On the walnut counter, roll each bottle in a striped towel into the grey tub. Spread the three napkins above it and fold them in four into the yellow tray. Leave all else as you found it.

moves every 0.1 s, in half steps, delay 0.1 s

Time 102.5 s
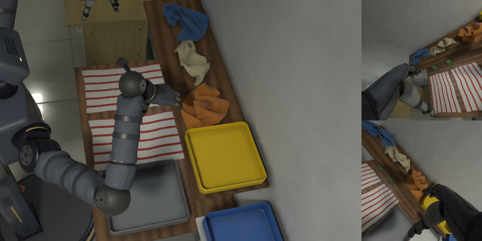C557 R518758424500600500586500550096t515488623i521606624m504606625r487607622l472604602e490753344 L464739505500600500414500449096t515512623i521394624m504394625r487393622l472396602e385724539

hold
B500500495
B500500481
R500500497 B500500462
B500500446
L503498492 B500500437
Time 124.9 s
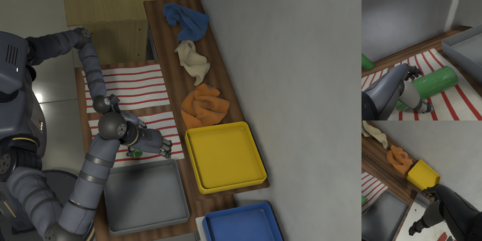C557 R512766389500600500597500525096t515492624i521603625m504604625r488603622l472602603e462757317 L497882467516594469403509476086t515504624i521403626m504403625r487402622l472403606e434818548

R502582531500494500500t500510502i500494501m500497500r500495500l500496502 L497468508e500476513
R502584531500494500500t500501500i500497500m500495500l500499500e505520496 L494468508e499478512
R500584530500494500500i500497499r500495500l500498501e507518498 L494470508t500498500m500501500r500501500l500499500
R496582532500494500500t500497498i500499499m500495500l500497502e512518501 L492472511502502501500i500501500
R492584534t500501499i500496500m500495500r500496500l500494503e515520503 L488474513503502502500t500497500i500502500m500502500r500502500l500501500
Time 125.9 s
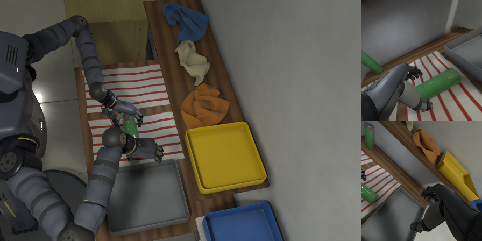C557 R508812407500600500594500535072t515503624i521590625m504590625r488591622l473593608e471768320 L491869474512596474402507481075t515497625i521406626m504406625r488406622l473404607e430806556

R473578540500494500500t500506500i500496500r500496500l500496501 L472492524511506506500t500490500i500506500m500505500r500504500l500504502
R476578539t501517499i500491500m500495500e535514531 L471490523511508506500t500503500i500502500m500503500l500502501
R476578539500496500500t500503500i500496500m500495500r500496500l500495500 L469490525510508507500t500496500i500502500r500504500l500505502
R473576540501494498500t500503500i500496500l500497500 L472490524510508507500t501486499i500507500m500504500
R473576540500494500500t499496500i500499500m500497500r500496500l500497500 L473492523511508506500t500499500i500504500m500505500r500505500l500505501
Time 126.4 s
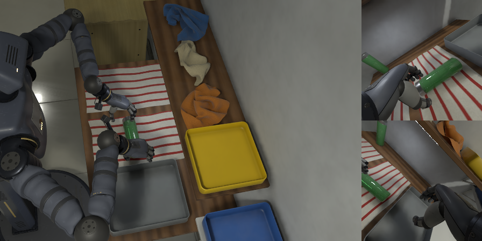C557 R501833418500600499592500540053t515515625i521582625m504584625r488585622l473586609e480774329 L483866481505598483401503488064t515490625i521412626m504411625r488412622l473410609e424801560

R473574540500496500500t500502500i500498500m499500500l500498500 L473494520509506504500i500503500m500505500
R471572539500496500500t500508499i500496500m500499500r500496500l500496500 L473496517509506504500t499505500i500503500m500503500r500503500
R467568538503494500500t500501500i500499500 L476500512509508504500t500497499i500501500m500499500r500503500l500503499
R464564538t500508499i500495500m500495500r500496500l500497500 L477504508509508502500t501487499i500504500m500501500r500504500l500504500e496490502
R463560537500496500500t500498500i500499500m500497500 L480508503509506502500t500498500i500504500m500505500r500504500l500504500
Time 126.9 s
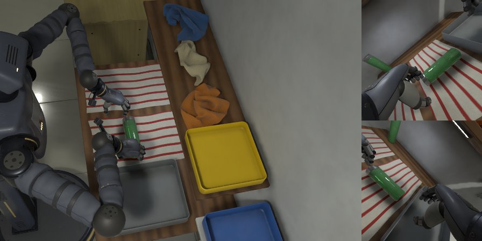C557 R494850428500600500590500544047t515518624i521578625m504582625r488580622l473581609e488782339 L476865486501600491400500494055t515487625i521418626m504416625r488417622l473415609e421799562

R461556536500496500500t500499500i500498500m500495500r500497500l500497500 L481512499507506500500t500499500i500505500m500505500r500505500l500504500
R458554534500496500500t500502500i500498500m500499500 L479518495506508502500i500504500m500505500
R456556530500496500500t500508499i500495499m500499499r500498500l500498500 L475522494506506502500t500499500i500504500m500505500r500504500l500503500
R452558522500496500500t500501500i500498500m500499500e509548549 L470530490506504499500i500502500m500501500r500502500
R449558515t500505500i500496500m500496500l500499500e505548544 L464538488503504500500t500492499i500505499m500501500r500502500l499502500
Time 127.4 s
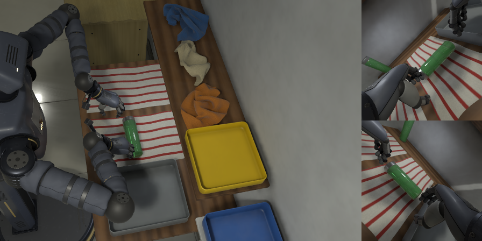C557 R484866437500600500588500547039t515522624i521574625m504578625r488576622l472578609e493795354 L470869486500600497400500500044t515482624i521424626m504422625r488423622l473421609e421800562

R452556507t500496501i500501501r500499500 L460542488503504500500t500499500i500501500m500502500
R454552501i500502500m500498500 L460544488t500496500i500503500l500501500
R458546496500498500500e495538524 L462544487t500503500i500499500m500502500
R464540495e509496549 L467540491
R474530495e517466565 L475530494
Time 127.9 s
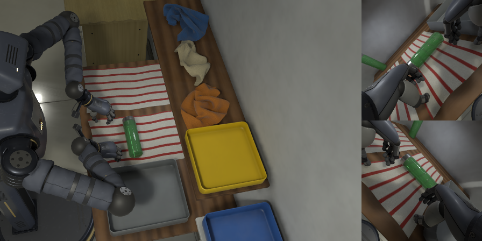C557 R470881438500600500588500548039t515520625i521574625m504574625r488575622l472577609e494806366 L460881482500600500400500502038t515479624i521427625m504425625r488425622l473423609e420810560

R485520497e517454565 L482520497
R492512497e510468544 L490512497
R495506496e505482524 L494508498
Re502492511
hold
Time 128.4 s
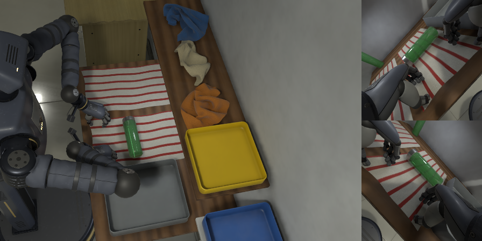C557 R467885438500600500588500548040t515520625i521575625m504574625r488575622l472577609e496799376 L456885481500600500400500502040t515481624i521426625m504425625r488425622l473423609e419813559

hold
hold
R500504500 L500502500
R500506500 L498508499
R500508500 L498512499
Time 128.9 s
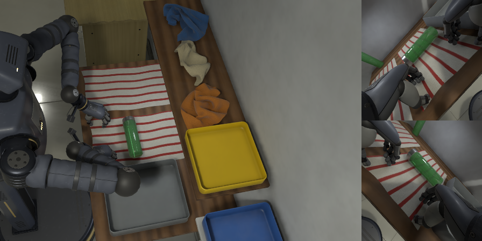C557 R467885438500600500587500548040t515520625i521575625m504574625r488575622l472577609e496799376 L456886482500600500400500502040t515481624i521426625m504425625r488425622l473423609e419813559

R500506500 L500514500
L500514500
L500514500
R500502500 L499512502t500499501i501498501
R503504500 L499508502
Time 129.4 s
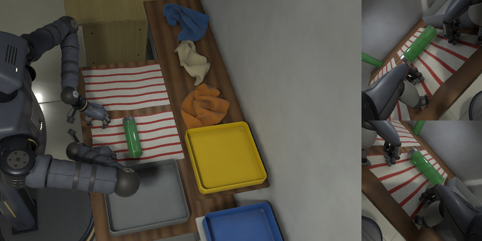C557 R466887438500600500587500549040t515520625i521575625m504574625r488575622l472577609e496800376 L456887481501600500400501502040t515482624i520427625m504426625r488425622l473423609e419814559

hold
R502502501 L499508502
R500502500 Li501498500
R500504500 L499506502
hold
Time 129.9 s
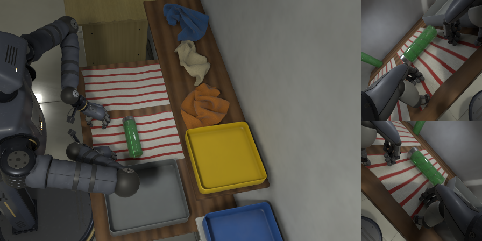C557 R467887437500600500587500548040t515520625i521575625m504574625r488575622l472577609e496800377 L456887481500600499400500502040t515480625i521426625m504426625r488425622l473423609e419814559

hold
Rt500504499i500498500r500494500l500494500 L502506501t500496499i500501500r500506500l500506500
R504504501t501511498i500495499m500498499 L504506501t501491498i499504499m500502499
R506502502t502520495i500490498m500495499 Lt502482496i499509499m500504499r500504500
R506502502t503528491i500485496m500492498 L504506501t502474492i499514497m500507498
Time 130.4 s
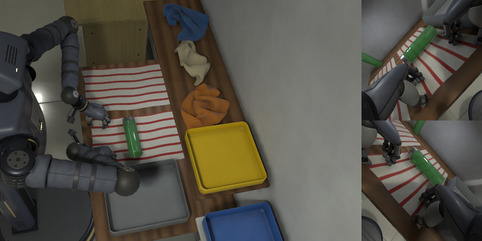C557 R467887438500600500587500548031t515526623i521572625m504573624r488570622l472572609e496800377 L456887481500600500400500502032t515475623i521428625m504427624r488431622l473429609e419814559

R505502504t503527489i500484496m500491498r500498500l500498500 L504506501t503472489i500517496m500509498r500501500l500501500
R503502502t501516494m500492499r500496500l500496500 L502508501t502481493m500508499r500504500l500504500
R503502502t497479508i500507503m500501502r500498500l500498500 L502506501t500497500i500505499r500506500l500505500
R503502502m500503503 L502506501t498520509i500493503m500495503r500503500l500503500
R505502504t498485506i500507502r500496500l500496500 L504506501t498515507i500496502m500497502r500504500l500504500
